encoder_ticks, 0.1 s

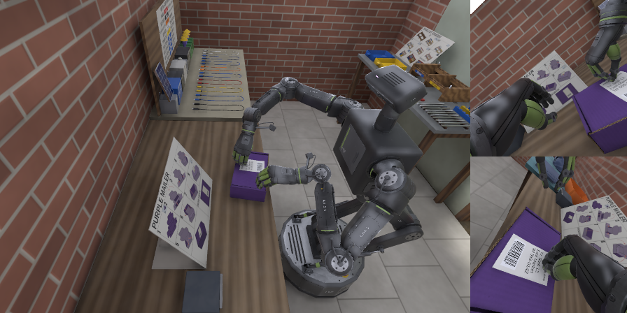R joints 96 38 -98 90 109 -48 -30, 525 -72 91, 8 1 -100, 26 96 3, 0, tips 14 44 123, 21 52 125, 4 50 125, -12 51 122, -27 53 109. L joints 40 33 -38 141 10 -92 47, 463 118 167, 54 -9 -84, -83 12 -54, 16, tips 15 -31 124, 21 -62 126, 4 -62 125, -13 -63 121, -27 -65 109. Torso joints 305. Base. Camera 610 758 905, -4 -73 -68, -100 1 4
3135,2477,929,3078,3286,1501,1708,0,14,44,123,21,52,125,4,50,125,-12,51,122,-27,53,109,2504,2427,1615,3655,2156,1003,2584,16,15,-31,124,21,-62,126,4,-62,125,-13,-63,121,-27,-65,109,305,0,0,2048

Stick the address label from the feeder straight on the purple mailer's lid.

3131,2476,925,3075,3283,1502,1706,0,17,53,120,20,46,123,4,49,125,-12,51,122,-27,54,109,2504,2425,1614,3654,2155,1003,2584,16,15,-31,124,21,-62,126,4,-62,125,-13,-63,121,-27,-65,109,305,0,0,2048
